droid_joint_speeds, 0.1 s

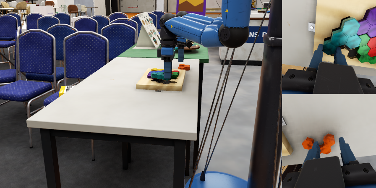R joints 33 -11 110 0 -99 -38, 319 -367 53, 0 0 -100, 10 -100 0, 49. L joints -37 -8 108 0 -100 41, 322 31 61, -1 0 -100, 7 -100 0, 30. Torso joints 816. Base. Camera 108 1252 379, 25 -92 -31, -96 -26 -1

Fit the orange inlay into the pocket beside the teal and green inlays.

[-0.02, 0.00, -0.17, 0.00, 0.18, 0.02, 0.48, 0.00, -0.01, -0.10, 0.00, 0.11, 0.00, 1.00, 0.000, 0.000, 0.000, 0.00]
